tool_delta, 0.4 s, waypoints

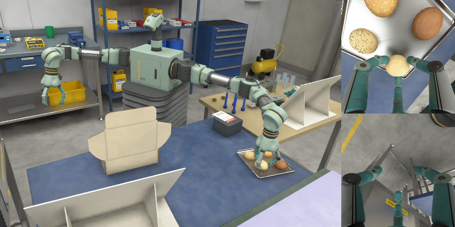R -607 628 1252, -13 98 -17, 80 0 -60, 79, tips 0 -48 146, 41 24 146, -41 24 146. L 437 726 918, 0 100 0, 98 0 -19, 46, tips 0 31 147, 27 -15 147, -27 -16 147. Base. Camera 764, 2 47 88, 100 -4 0

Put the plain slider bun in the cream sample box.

R500500500500500500501t500500500i500500500m500500500 L500500471500500500498t500500500i499500500m502501499 B500500500
